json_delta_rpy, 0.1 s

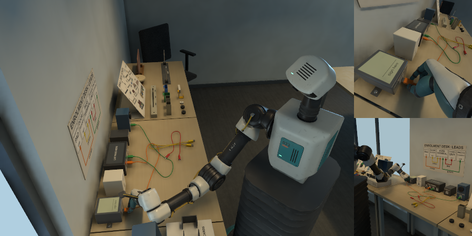R 549 -458 37, 36 -24 -90, -61 -79 -3, 5, tips 15 32 124, 15 60 126, 7 45 64, -10 42 57, -21 41 52. Base. Camera 902 224 1048, -57 -59 -58, -71 70 -1

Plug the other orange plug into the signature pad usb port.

{"arm": {"position": {"x": 0.9, "y": -0.7, "z": 0.4}, "grip": 0.00}}
